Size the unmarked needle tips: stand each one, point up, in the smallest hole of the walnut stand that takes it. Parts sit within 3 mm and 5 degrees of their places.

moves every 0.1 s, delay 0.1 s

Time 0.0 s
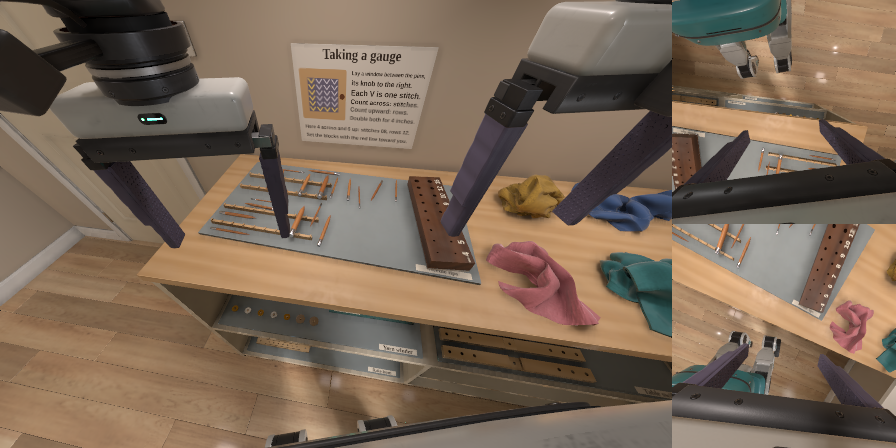C547 R549547293500600500599500512128e612482252 L466559298500600500401500488128e397504271 E493547

hold
R500497500 L500497500
R500490500e500491500 L500490500e500491500
R500482500e500482500 L500482500e500482500
R500478500e500478500 L500478500e500478500
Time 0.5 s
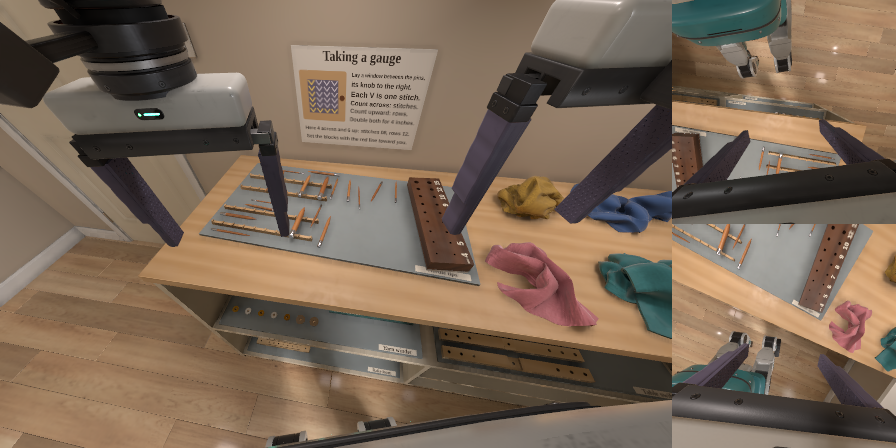C547 R549546293500600500599500512128e612483252 L466558298500600500401500488128e397505271 E493547

R500478500e500479500 L500478500e500479500
R500482500e500480500 L500482500e500480500
R500490500e500485501 L500489500e499486500
R500497500
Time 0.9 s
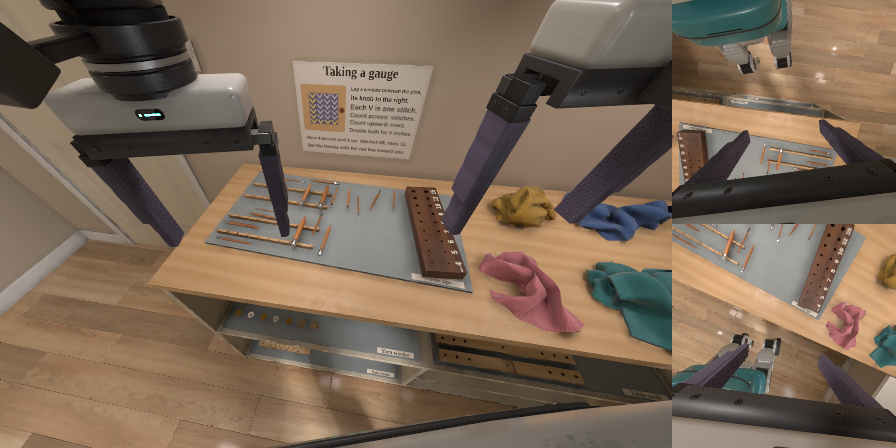C547 R549547293500600500599500512128e612483252 L466558298500600500401500488128e397504271 E493547

hold
hold
hold
hold
R506498496501502500500 L490503500501499502500
